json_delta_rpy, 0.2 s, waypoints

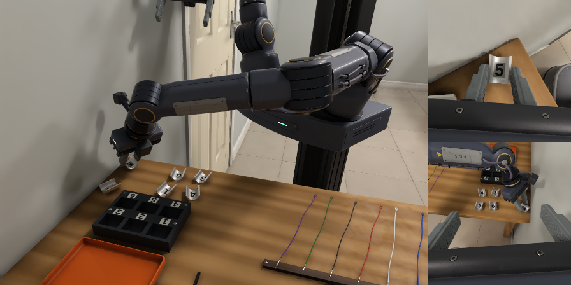R 421 -101 360, 56 50 -66, 71 -70 7, 110. L 615 -64 36, 3 -54 -84, -100 -5 0, 30. Camera 883 630 455, -55 -70 -46, -79 61 1

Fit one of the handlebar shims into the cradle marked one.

{"right": {"position": {"x": 0.0, "y": 0.1, "z": 0.0}, "rotation": {"roll": 0.0, "pitch": -0.1, "yaw": 0.0}}, "left": {"position": {"x": 1.9, "y": 10.0, "z": 19.2}, "rotation": {"roll": -0.5, "pitch": -0.3, "yaw": 1.8}, "grip": 0.19}}
